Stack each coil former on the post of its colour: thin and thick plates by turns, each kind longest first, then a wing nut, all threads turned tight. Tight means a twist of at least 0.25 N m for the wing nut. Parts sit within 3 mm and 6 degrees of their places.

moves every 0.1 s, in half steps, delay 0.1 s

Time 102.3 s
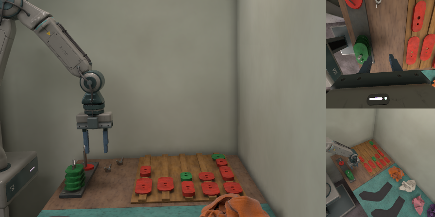C509 R449587591500600500600500499050e387466593

R618528509
R618530509
R618530509500502500500
R618530509
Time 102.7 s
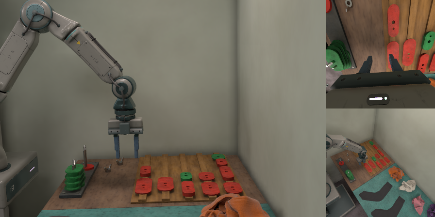C509 R473593592499600500600501499050e406478598

R618530509
R617530510
R612530510
R604532508
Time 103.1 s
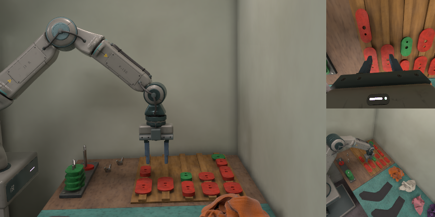C509 R497599594499600500600501498050e424494600

R592532507
R578530506
R555524505
R533516503
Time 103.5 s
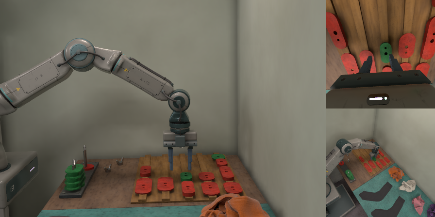C509 R514605595499600500600501498050e434509599

R514506501
hold
hold
hold
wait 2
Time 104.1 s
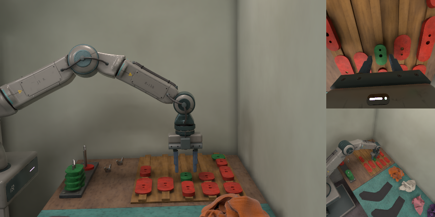C509 R516606595500600500600500498050e436511599

hold
R500504500
R502510499
R502518499500498500500
R500522500
R500520500500498500500
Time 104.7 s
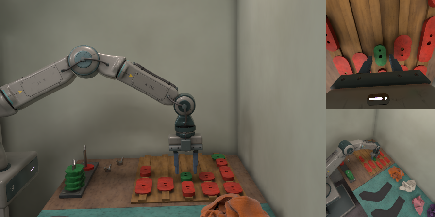C509 R516609595500600500600500499050e436513599

R500514500
hold
R500502500500500500479
hold
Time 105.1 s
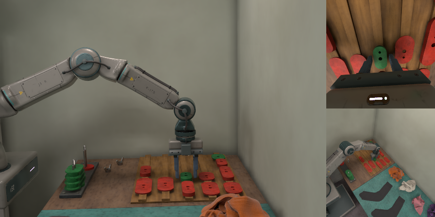C509 R516611595500600500600500499050e437514599

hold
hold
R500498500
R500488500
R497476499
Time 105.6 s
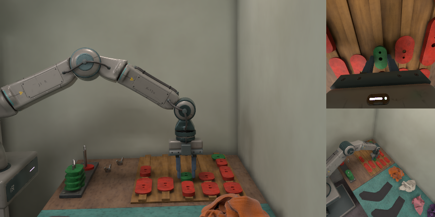C509 R516611595500600500600500499038e437514599

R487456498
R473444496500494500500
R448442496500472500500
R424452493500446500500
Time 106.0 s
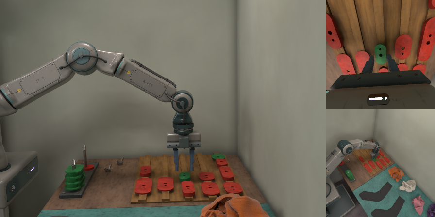C509 R512602595500600500600500503031e431503598

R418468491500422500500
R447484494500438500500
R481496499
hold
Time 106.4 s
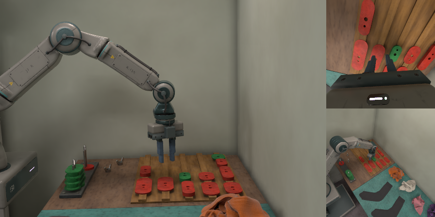C509 R499596594501600500589499545029e423492595

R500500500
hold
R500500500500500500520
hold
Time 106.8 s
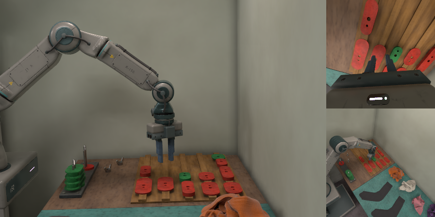C509 R499596594500600500589500545033e423492595

hold
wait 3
R507504501500504500500
R517510502500512500500
R535522502500530500500
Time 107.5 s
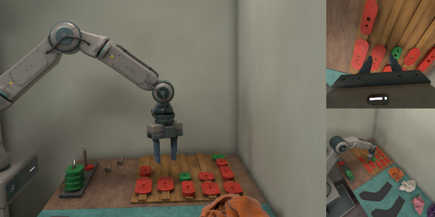C509 R500596594501600500590499543049e425494596

R548530504500546500500
R555536505500554500500
R553534506500552500500
R540526503500538500500
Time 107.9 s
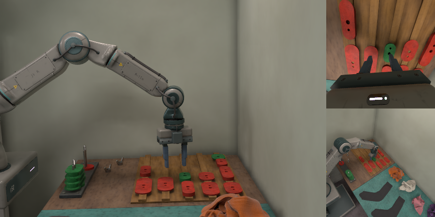C509 R510603595500600500599500512049e432506599

R526516502500520500500
R512506501500508500500
hold
hold
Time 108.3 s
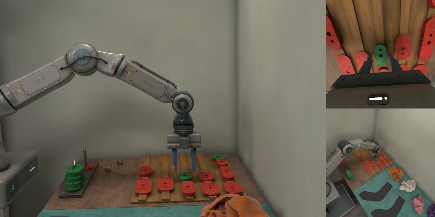C509 R515606595500600500600500498049e435510599

R500500500
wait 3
R500504500
R500510500500498500500
R502520499
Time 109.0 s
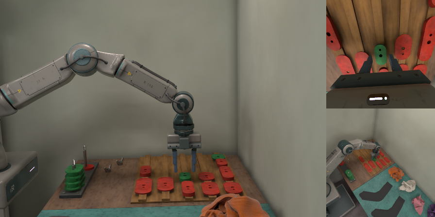C509 R515606595500600500600500498049e435511599

R502524499500498500500
R500520500502498499500
R500514500
hold
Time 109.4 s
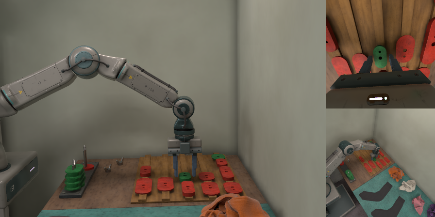C509 R515610595500600500600500500049e436513599

R501504502500500500480
hold
hold
hold
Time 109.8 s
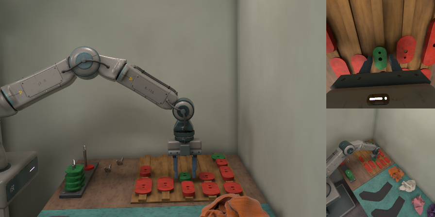C509 R515611595500600501600500500049e436513599

hold
hold
R499498498
R499488498
R497476499
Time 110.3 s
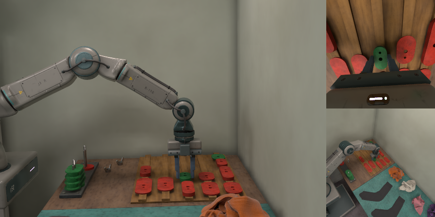C509 R515611595500600501600500500038e436513599

R488456499
R474442498500496500500
R447442494500472500500
R426454492498444501500
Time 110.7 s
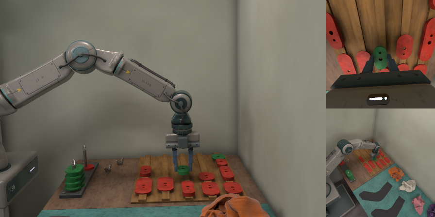C509 R511602595501600501600499502038e430503599

R418468491498420501500
R423478491500404500500
R430486492500396500500
R435488494500394500500
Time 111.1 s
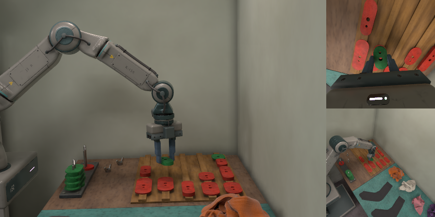C509 R495596594501600500581499559038e420488593

R439488496498396501500
R443490494499396503500
R443490494501394502500
R444490493500394500500
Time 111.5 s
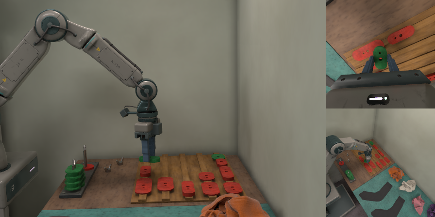C509 R483594593500600500519500598038e412481586

R443490494500396500500
R443490494500396500500
R443490494500396500500
R438490494500394500500
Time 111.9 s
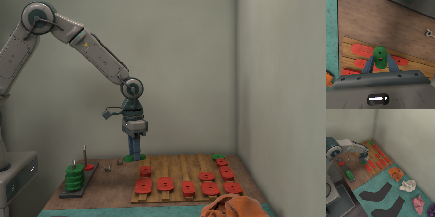C509 R471592592501600500446500584038e404475579

R432488496500394500500
R426488494500398500500
R414486492500412500500
R406484489500428500500
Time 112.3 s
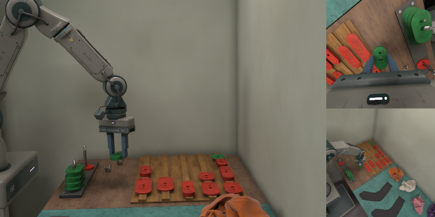C509 R456589591501600500403501526038e393469575

R408486490501458502500
R421490492501484502500
R445496495
R465498498
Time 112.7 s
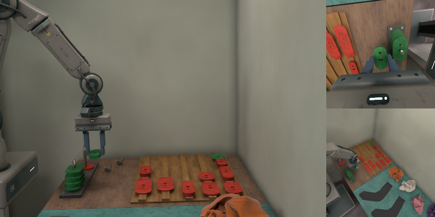C509 R438587589501600500400501500038e379463576

R483500498
hold
hold
hold
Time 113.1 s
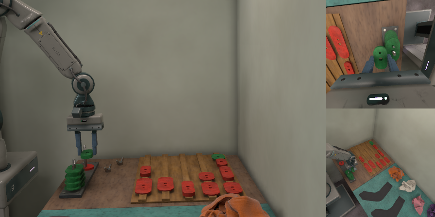C509 R435587589500600500400500500038e378463577

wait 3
R494500501
R487500500
R475502500
R466502500
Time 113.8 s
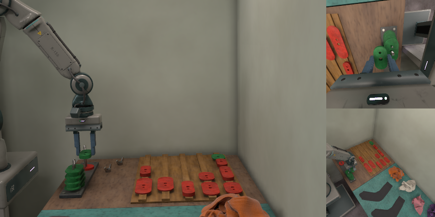C509 R432587589500600500400500500038e376462578

R460504501
R462502500
R470502500
R481502499
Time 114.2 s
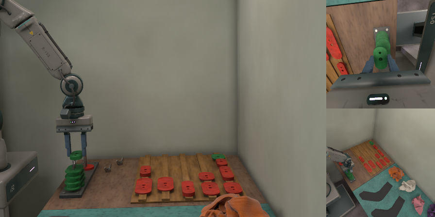C509 R425588589500600500400500500038e370461580

R491506500
R497510499
R500512500
R500512500
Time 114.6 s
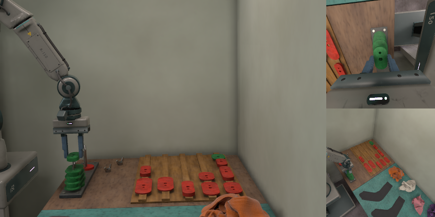C509 R424590589500600500400500500038e371461579

hold
hold
hold
R500506500
R500514500
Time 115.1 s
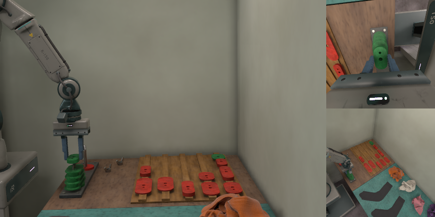C509 R424591589500600500400500500038e373462579

R500526500
R500532500
R500528500
R500518500
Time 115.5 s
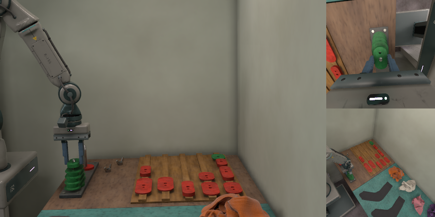C509 R424596589500600501400500500038e379463577

hold
R500504500
hold
hold
R500500500
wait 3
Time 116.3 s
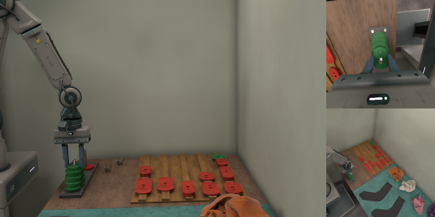C509 R424597589500600501400500500038e380464577

R500500500500500500510
hold
hold
hold
R500496500
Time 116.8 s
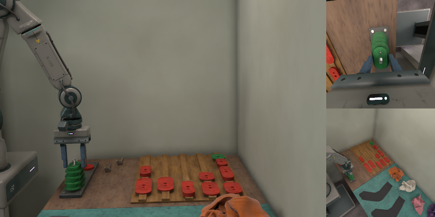C509 R424597589500600501400500500048e380464577

R500488500
R503472501
R507448505
R524438515498506501500
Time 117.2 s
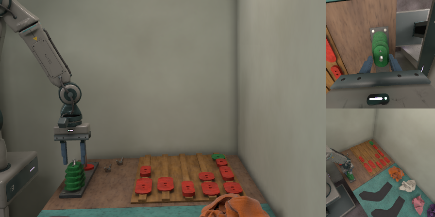C509 R424591589500600500400500500048e374462579

R559456534496520500500
R591484551492538502518
R605504557489560506500
R604512558488576507500
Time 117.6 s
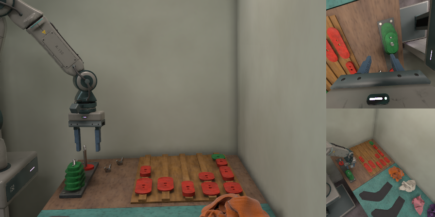C509 R441586598498600496403499526066e384465579

R600516560487590509500
R598518561486598512500
R596518560487602514500
R593516559491602516500
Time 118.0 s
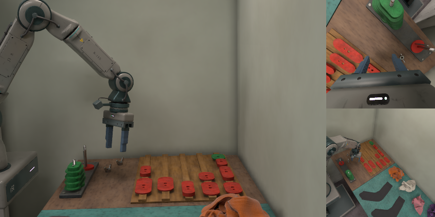C509 R461589610484598492441497581066e408477587

R590514558495604516500
R587514558498604517500
R587514560500604518500
R589514561505604518500
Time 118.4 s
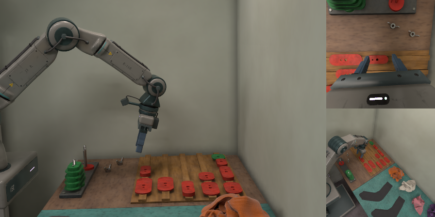C509 R479592622470595507512497599066e425494593

R593514564510604515500
R596514565512604514500
R604514567516604512500
R611514568518602508500
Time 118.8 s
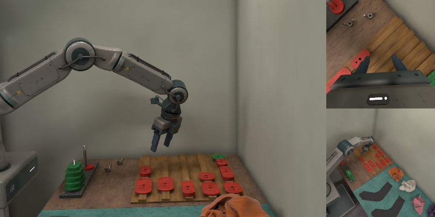C509 R499595636475590535577496564066e435509595

R614514566518600504500
R616514565517594502500
R613516562515582499500
R604520555513568495500
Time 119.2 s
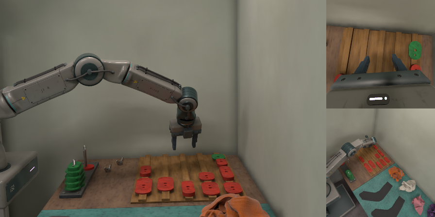C509 R523599649503585553600495504066e440521599

R590522545509550495500
R573522536507532496500
R552518525
R530510514
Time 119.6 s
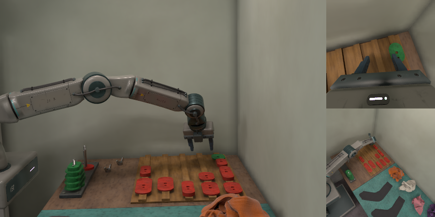C509 R538604657517582555597494479066e443538605

R514502504501502497500
R504500500
hold
hold
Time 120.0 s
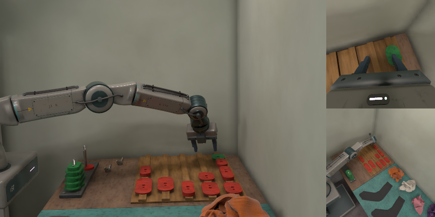C509 R539604658518582555597493478066e444542605

B503500500
B513500500
B526500500
B534500500
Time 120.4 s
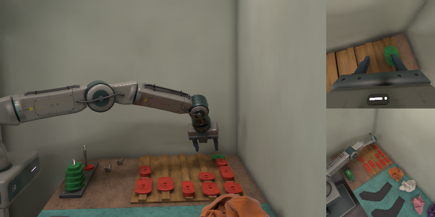C509 R544604658519581555597493478066e449541605

B529500500
hold
hold
hold
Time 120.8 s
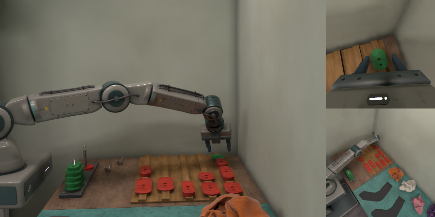C509 R552604657518581555597493478066e456542605

hold
hold
hold
hold
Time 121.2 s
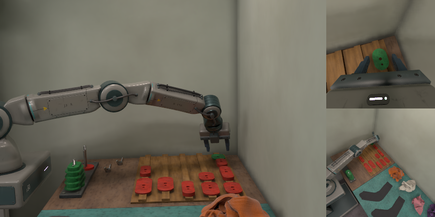C509 R551604657519581555597493478066e456541605

hold
R500506500
R500514500
R500528500500498500500
R500534500
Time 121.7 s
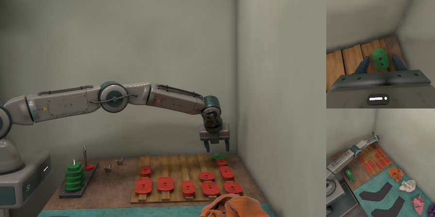C509 R551606657519581555597493478066e456544605

R500532500
R500520500
R500508500
hold
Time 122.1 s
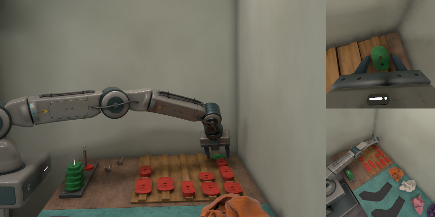C509 R551612658518581555597493479066e457547605

hold
R500500500500500500477
hold
hold
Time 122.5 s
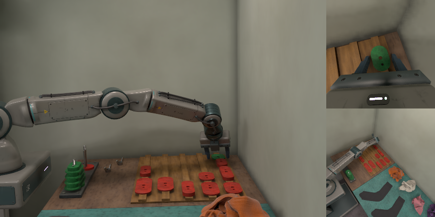C509 R551612658518581555597493479051e457548605

hold
hold
R500492500
R497478499
R492458493
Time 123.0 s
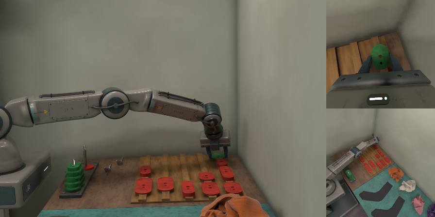C509 R551610658518581555597493479051e457546605

R483444484
R463446470
R443454458498498501500
R425466445498496501500
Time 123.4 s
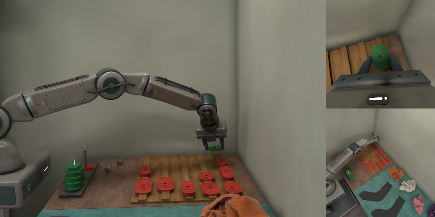C509 R544600652518581555597492479051e453524601

R412476438
R405484433501494502500
R402486430501492502500
R403488429499490503500
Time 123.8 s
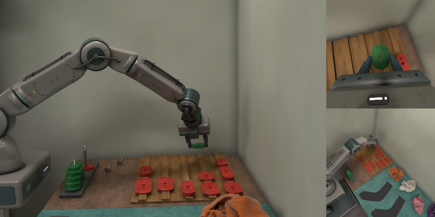C509 R525595639517581556598492483051e443501589

R403488429499490503500
R402488430499490503500
R402488430501490502500
R403488429501490502500
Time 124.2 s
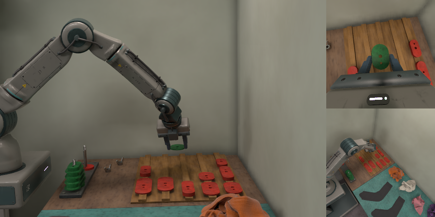C509 R505593625513582556599492489051e432488578

R403488429501490502500
R403486429499492503500
R404486431499492503500
R404486431500492500500
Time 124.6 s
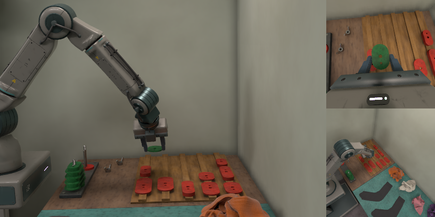C509 R485590611509582557600492495051e420478570

R405488428500492500500
R406488430501494502500
R410488433
R421490440501498502500
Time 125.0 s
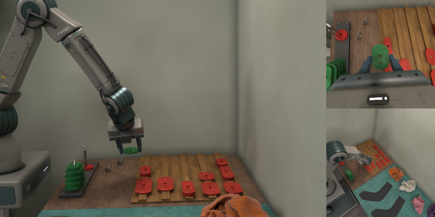C509 R465587597507582557600492499051e406471566

R435492451
R454496465
R473500478
R487500489
